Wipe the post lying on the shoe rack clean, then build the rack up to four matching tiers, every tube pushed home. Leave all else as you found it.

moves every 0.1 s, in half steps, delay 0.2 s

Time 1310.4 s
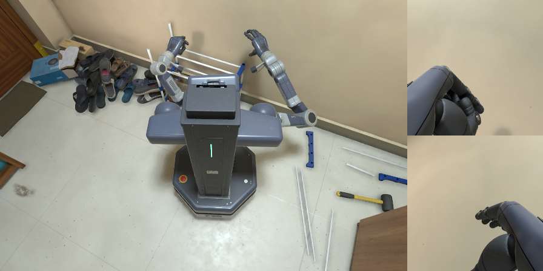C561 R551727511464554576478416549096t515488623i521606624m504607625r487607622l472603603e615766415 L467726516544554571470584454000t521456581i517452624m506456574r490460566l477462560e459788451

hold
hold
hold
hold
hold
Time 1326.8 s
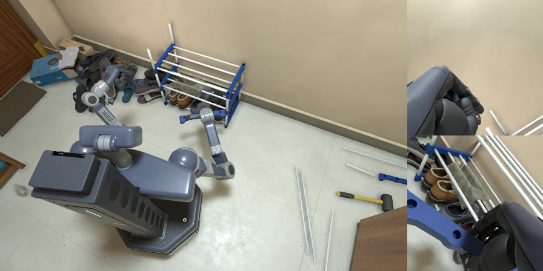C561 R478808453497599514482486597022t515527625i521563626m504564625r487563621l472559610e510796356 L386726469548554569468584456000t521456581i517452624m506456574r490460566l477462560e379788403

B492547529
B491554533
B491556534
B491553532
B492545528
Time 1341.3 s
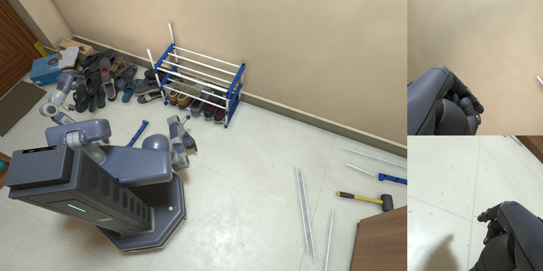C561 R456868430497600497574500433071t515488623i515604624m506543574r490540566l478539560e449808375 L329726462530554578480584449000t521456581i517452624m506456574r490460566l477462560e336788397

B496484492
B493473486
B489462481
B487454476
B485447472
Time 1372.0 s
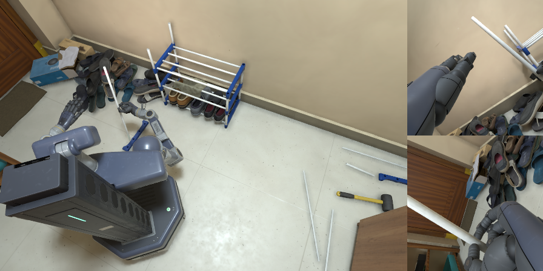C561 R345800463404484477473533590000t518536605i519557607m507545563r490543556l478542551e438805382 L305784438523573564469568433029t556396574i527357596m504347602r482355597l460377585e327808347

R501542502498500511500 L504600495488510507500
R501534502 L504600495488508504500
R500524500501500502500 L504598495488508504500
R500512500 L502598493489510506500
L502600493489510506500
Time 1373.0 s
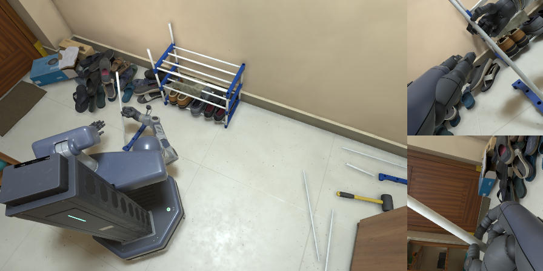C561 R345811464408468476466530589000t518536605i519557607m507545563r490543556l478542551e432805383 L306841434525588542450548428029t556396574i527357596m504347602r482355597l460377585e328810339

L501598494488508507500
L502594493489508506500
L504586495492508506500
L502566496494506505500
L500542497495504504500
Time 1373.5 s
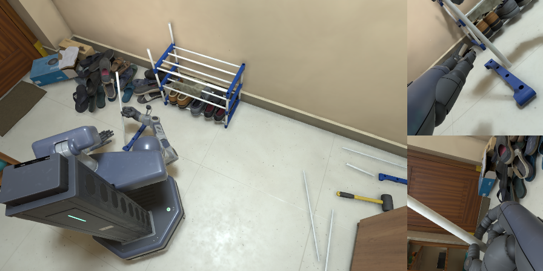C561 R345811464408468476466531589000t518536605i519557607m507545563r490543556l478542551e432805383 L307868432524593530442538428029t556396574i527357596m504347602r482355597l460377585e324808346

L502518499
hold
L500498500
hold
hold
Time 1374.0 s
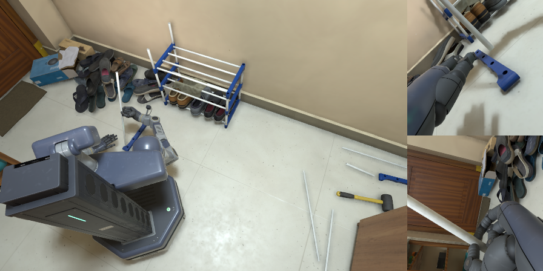C561 R345811464408468476466531589000t518536605i519557607m507545563r490543556l478542551e432805383 L307879431522594525438534429029t556396574i527357596m504347602r482355597l460377585e321806350

R500506500
R497514500
R496522501
R497528502
R497532502
R497532502
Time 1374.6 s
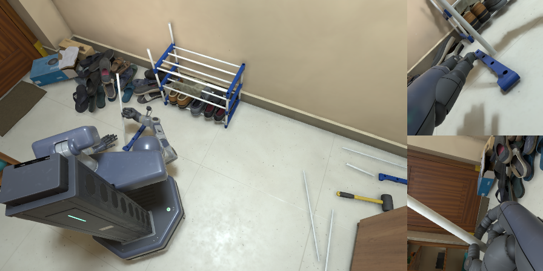C561 R345815464408468476466531589000t518536605i519557607m507545563r490543556l478542551e431805384 L307879431522594525438534429029t556396574i527357596m504347602r482355597l460377585e321806350

R496532501
R496530501
R498524501
R498516501
R498508501
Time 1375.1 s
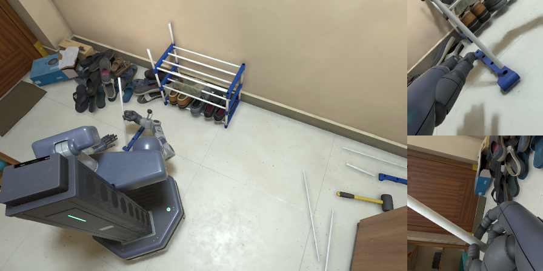C561 R344824465409468476466531589000t518536605i519557607m507545563r490543556l478542551e427803388 L307879431522594525438534429029t556396574i527357596m504347602r482355597l460377585e321806350

hold
hold
hold
R500502497
R499506496
R499506496
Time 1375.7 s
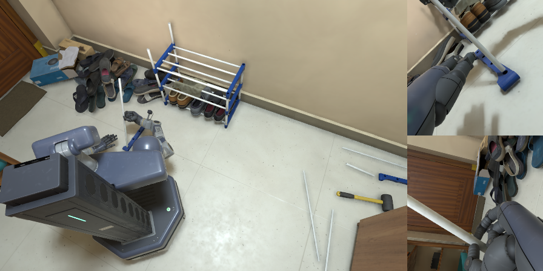C561 R343826465408468476466530589000t518536605i519557607m507545563r490543556l478542551e426803389 L307879431522594525438534429029t556396574i527357596m504347602r482355597l460377585e321806350

R499504498
R500502500
hold
R501500502
R502500503
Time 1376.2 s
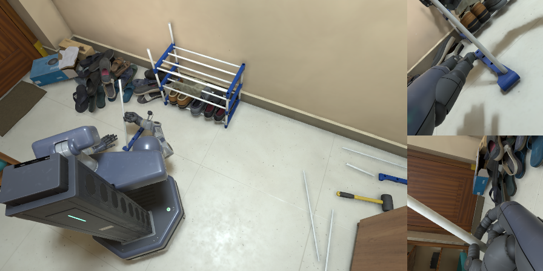C561 R343827465408468476466531589000t518536605i519557607m507545563r490543556l478542551e425802389 L307879431522594525438534429029t556396574i527357596m504347602r482355597l460377585e321806350

R502498506
R500498500502500499500
R488490471514500495500
R475480441527500489500e525530443
R468476424532500486500e525530431
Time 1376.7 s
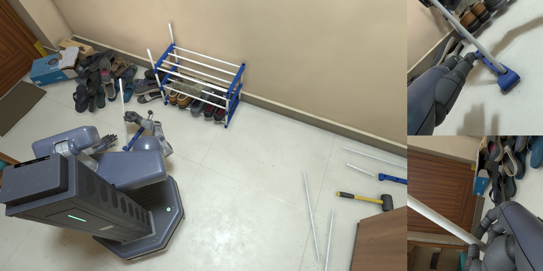C561 R343827465408468476466530589000t518536605i519557607m507545563r490543556l478542551e425802391 L307879431522594525438534429029t556396574i527357596m504347602r482355597l460377585e321806350

R466480418534500485500e515526431
R467488417534500485500
R469496423530500487500
R477502447520500493500
R489506476509500496500
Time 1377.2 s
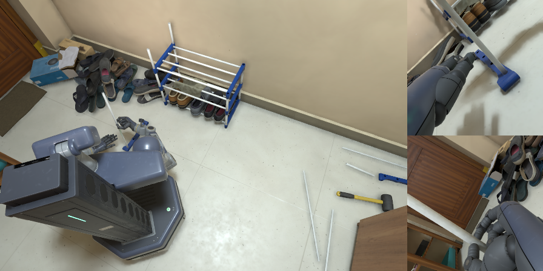C561 R335823446406488469468507595000t519536605i519557607m507545563r490543556l478542551e430809373 L307879431522594526438534429029t556396574i527357596m504347602r482355597l460377585e321806350

hold
R500508497
R502510499t500516492
hold
hold
R502506499
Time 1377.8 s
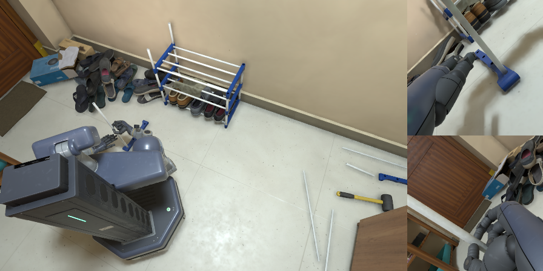C561 R332822439405495469469499595000t519536606i519557607m507545563r490543556l478542551e430810367 L307879431522594525438534429029t556396574i527357596m504347602r482355597l460377585e321806350

R502502499
R504496505496500501500
R507492512492500503500
R513494528489500506500
R520500540486500508500
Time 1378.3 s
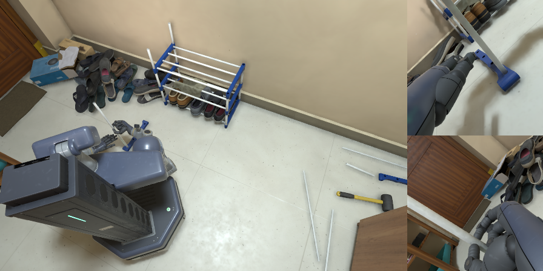C561 R332822439405494469469501595000t518536606i519557607m507545563r490543556l478542551e430810367 L307879431522594525439534429029t556396574i527357596m504347602r482355597l460377585e321807350

R525506546481500512500
R526510548478500511500
R526510551478500511500
R526510551478502511500
R525510549480502510500
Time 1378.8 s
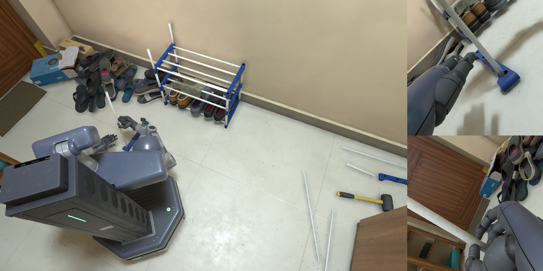C561 R338823451406481471468513594000t518536606i519557607m507545563r490543556l478542551e429808375 L307879431522594525438534429029t556396574i527357596m504347602r482355597l460377585e321807350

R524510545482500509500
R518508534485500506500
R511504522491500504500
R504500509497500502500
hold
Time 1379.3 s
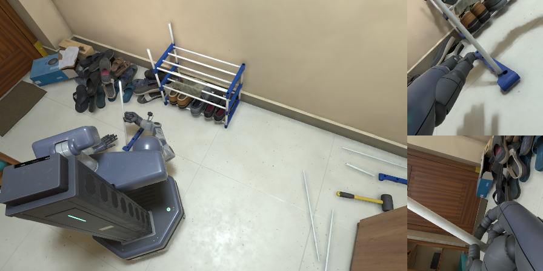C561 R344825463408468476467526591000t518536606i519557607m507545563r490543556l478542551e427804386 L307879431522594525438534429029t556396574i527357596m504347602r482355597l460377585e321806350

R500498500
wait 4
R499500498
hold
hold
hold
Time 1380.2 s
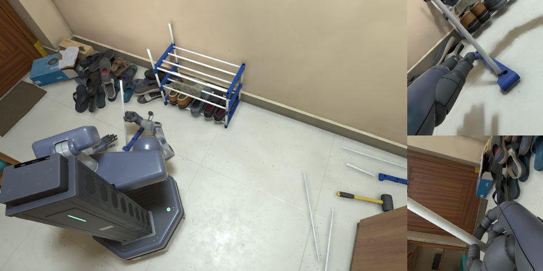C561 R345825464409467476467527590000t518536606i519557607m507545563r490543556l478542551e427804387 L307879431522594525438534429029t556396574i527357596m504347602r482355597l460377585e321806350

R502496496
R503492490
R505494486
R506496485
R504496489
hold
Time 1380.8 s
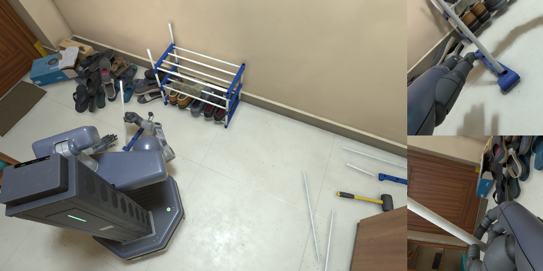C561 R345824462409467476467527590000t518536606i519557607m507545563r490543556l478542551e428805385 L307879431522594525438534429029t556396574i527357596m504347602r482355597l460377585e321806350

hold
hold
R500504500
R500508500
R500508500
R500506500
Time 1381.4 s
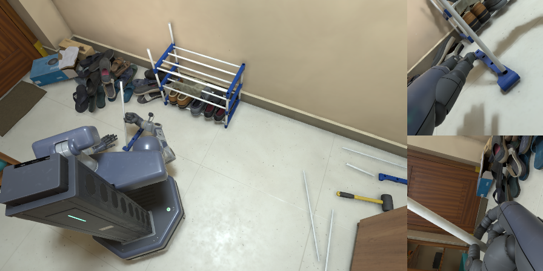C561 R346825461409467476467527590000t518536606i519557607m507545563r490543556l478542551e428806383 L307879431522594525438534429029t556396574i527357596m504347602r482355597l460377585e321806350

R500504500
hold
R501500502
R504500505
R504500505
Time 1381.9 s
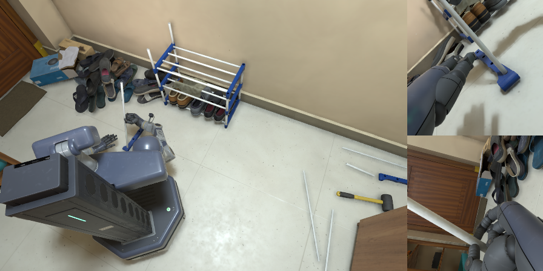C561 R346826461409467476467527590000t518536606i519557607m507545563r490543556l478542551e427805384 L307879431522594525438534429029t556396574i527357596m504347602r482355597l460377585e321806350

R502498499502500499500
R486490475512500493500e513508480
R471482449523500487500
R462478433528500484500t502517491i504482487
R460482430530500483500
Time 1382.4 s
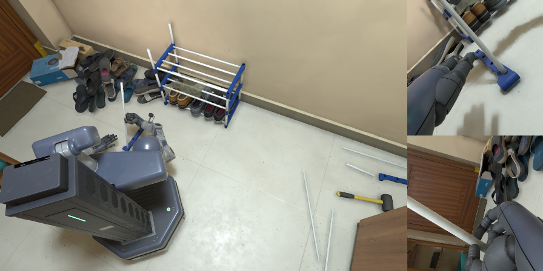C561 R345826460408470475467524591000t518536606i519557607m507545563r490543556l478542551e429805384 L307879431522594525438534429029t556396574i527357596m504347602r482355597l460377585e321806350

R461486429528500484500
R463492435526500485500
R475498457518500491500
R490498480508500497500
R498500494
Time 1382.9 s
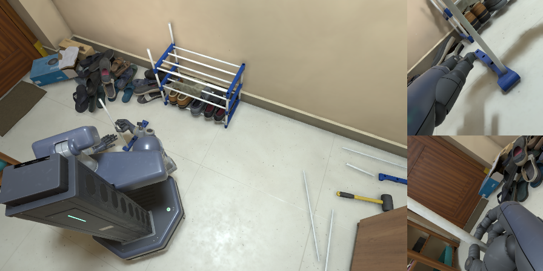C561 R334823441405492470470504595000t518536606i519557607m507545563r490543556l478542551e430810368 L307879431522594525439534429029t556396574i527357596m504347602r482355597l460377585e321806350

hold
R500502500
hold
R502504499
hold
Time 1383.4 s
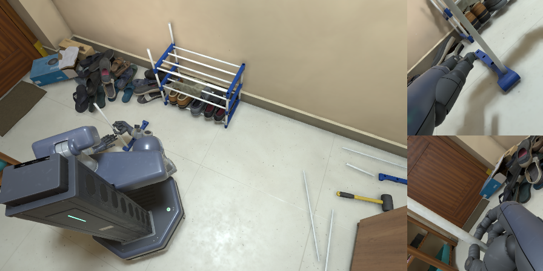C561 R333823439405495470470501595000t518536606i519557607m507545563r490543556l478542551e430810366 L307879431522594526438534429029t556396574i527357596m504347602r482355597l460377585e321806350

hold
R500506500
R500506503
hold
R500508500
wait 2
R503504500
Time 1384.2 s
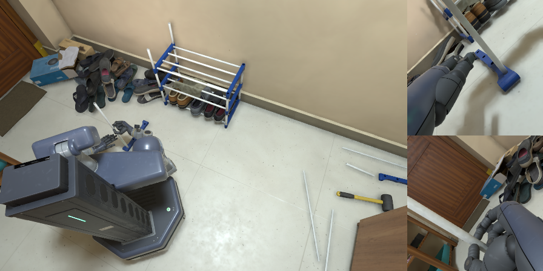C561 R332823439405495470469501595000t518536606i519557607m507545563r490543556l478542551e430810367 L307879431522594526438534429029t556396574i527357596m504347602r482355597l460377585e321806350

R503502500
R500498500
R500496500
hold
hold
hold
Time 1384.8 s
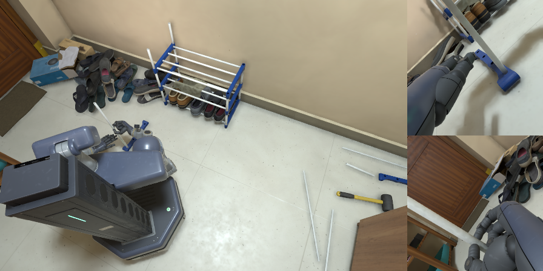C561 R333823439405495470470502595000t518536606i519557607m507545563r490543556l478542551e430810366 L307879431522594525438534429029t556396574i527357596m504347602r482355597l460377585e321806350

Rt501509496i502490494 L500482500
Rt499500500i500499500 L501462502504498502500
Rt500498500i500501500 L500438503508496504500
Rt500497501i499503500 L498416504511496504500
Rt501497500i500504499 L499402506512496503500
Rt500493500i499509500m500499503r500499502l500499501 L501398504512494503500
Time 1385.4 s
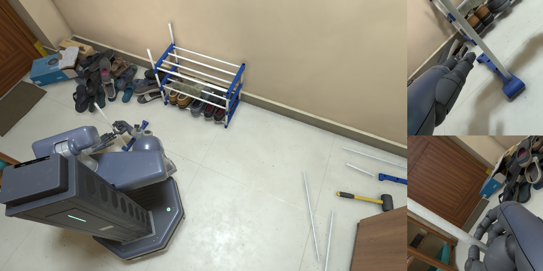C561 R333823439405495470470502595002t517534606i518558607m507545563r490543556l478542551e430810366 L307871432520594528439535429029t556396574i527357596m504347602r482355597l460377585e324808346

R503500500t500491500i499511500m500499507r500500504l501497503 L501394504514494505500
R507500502t499492501m500498507r500499505l501498506 L499394506514494505500
R518500504t499495500m500499507r500497505l501499504 L499396506514494505500
R530500507m500500505r500497504l500500502 L499396506512494506500e507500500
R542500513r500498503l500500502 L498394504511494504500
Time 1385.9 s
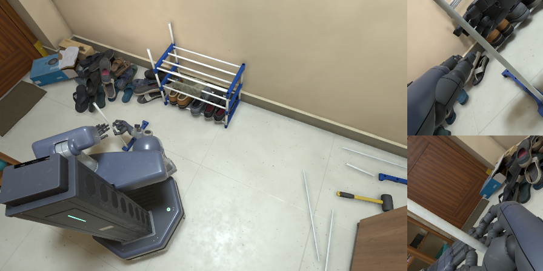C561 R333823439405495470470501595017t517525607i517570607m507544569r490543559l478540554e430810366 L307843434514590541441541430029t556396574i527357596m504347602r482355597l460377585e328810337

R549500515502500499500r500500502 L499394506512494503500
R550500517505500494500r500500502 L499396506514496505500
R548496517507500490500m500500501r500500502l500500502 L499396506514496505500
R542488516512500483500r500500502 L499396506514494505500
R538484514517500477500 L498396507514494505500
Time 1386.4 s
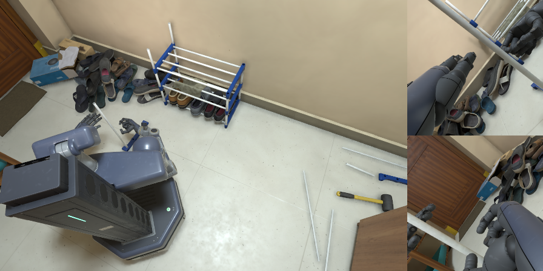C561 R345823443405497470470501595020t517523606i517571607m507544573r490540564l478540557e431811364 L306814436507585552443546432029t556396574i527357596m504347602r482355597l460377585e328810338

R536484515521500471500 L496398515510494503500
R536484515521502469500l501499501 L495402526508492501500
R535482513521502469500 L492406539509492498500e495470576
R534482515521500471500 L491408547508492497500
R534482515521500471500 L491410552505492496500
